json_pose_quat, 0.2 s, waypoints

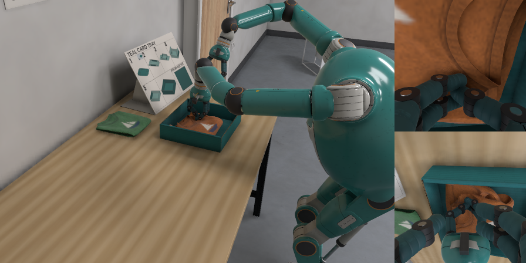R 585 -154 972, 22 36 -91, -98 9 -20, 33, tips 0 -26 146, 12 25 147, -12 25 147. L 608 -50 832, 11 -8 -99, 99 -8 11, 0, tips 0 -1 140, 12 -1 143, -12 -1 143. Base. Camera 213 1318 1548, 24 -84 -48, -96 -29 3
{"right": {"position": [0.585, -0.154, 0.972], "rotation": [0.207, -0.673, 0.707, 0.056], "gripper": 0.033, "thumb": [0.000, -0.026, 0.146], "index": [0.012, 0.025, 0.147], "middle": [-0.012, 0.025, 0.147]}, "left": {"position": [0.608, -0.050, 0.832], "rotation": [0.064, 0.734, 0.676, 0.013], "gripper": 0.000, "thumb": [0.000, -0.001, 0.140], "index": [0.012, -0.001, 0.143], "middle": [-0.012, -0.001, 0.143]}, "base": [0.000, 0.000, 0.000]}

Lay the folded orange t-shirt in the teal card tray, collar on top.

{"right": {"index": [0.012, 0.024, 0.147]}, "left": {"position": [0.607, -0.050, 0.836], "rotation": [0.054, 0.735, 0.676, 0.012], "thumb": [0.000, -0.008, 0.136], "index": [0.012, 0.006, 0.140], "middle": [-0.012, 0.006, 0.140]}}
